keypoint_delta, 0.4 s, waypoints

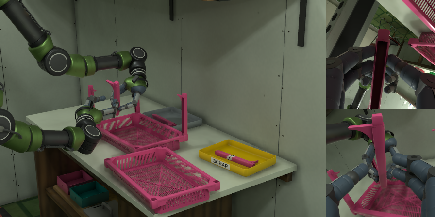R -205 542 1743, 48 -15 86, 86 29 -43, 32, tips 0 -25 145, 12 24 146, -12 24 147. L -178 585 1827, -55 51 -66, 84 34 -43, 13, tips 0 15 146, 12 -15 147, -12 -15 146. Base. Camera 758, -1 31 95, 100 2 0

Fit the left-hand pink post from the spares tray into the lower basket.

R518493540510504497501502499t500500500i500500500m500500500 L500500501489496505511504494t500490496i500511496m500508498 B500500500
